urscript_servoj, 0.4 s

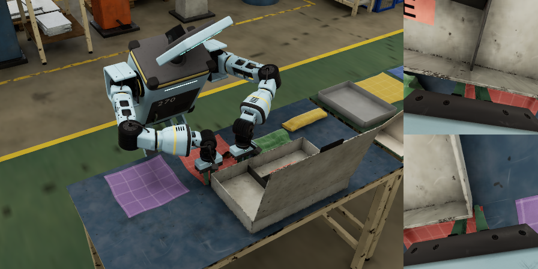R joints 118 23 -96 89 84 -81 67, 557 -84 14, 7 0 -100, 0 -100 0, 18. L joints 129 20 -111 87 94 -71 65, 562 89 14, 7 0 -100, -1 -100 -1, 19. Torso joints 348. Base. Camera 1678 -792 1272, -68 41 -61, 52 85 -1
servoj([2.0637, 0.3930, -1.6715, 1.5484, 1.4576, -1.4190, 1.1680]) # right
rq_move(213) # right
servoj([2.2459, 0.3521, -1.9339, 1.5238, 1.6479, -1.2373, 1.1390]) # left
rq_move(211) # left
set_torso([0.348])
set_base([0.000, 0.000, 0.0000])

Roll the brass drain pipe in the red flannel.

servoj([2.0592, 0.3815, -1.6696, 1.5328, 1.4633, -1.4205, 1.1629]) # right
rq_move(233) # right
servoj([2.2430, 0.3381, -1.9357, 1.5153, 1.6437, -1.2406, 1.1459]) # left
rq_move(234) # left
